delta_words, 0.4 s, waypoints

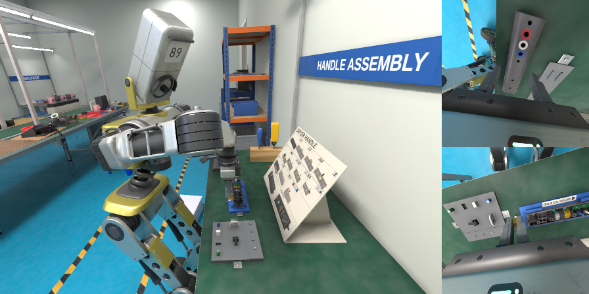R 9 425 648, 0 100 -1, 0 1 100, 8. L -43 481 1111, 0 97 -24, 100 0 -2, 62. Base. Camera 524, -2 35 94, 100 4 0

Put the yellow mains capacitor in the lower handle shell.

R right 23 down 14 away 73 tipaway 0 close 8 L right 0 tipaway 0 B500500500
